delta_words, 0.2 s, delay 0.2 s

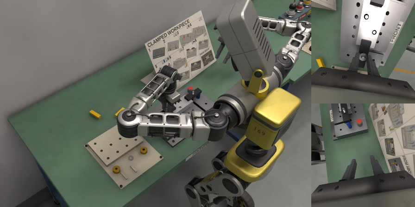R 337 1035 1265, -38 86 -33, -65 0 76, 41. L 56 1080 964, 0 100 0, 65 0 -76, 22. Base. Camera 1185, 0 74 68, 100 -1 0

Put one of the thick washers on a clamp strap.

R tipaway 0 L down 3 close 22 B500500500
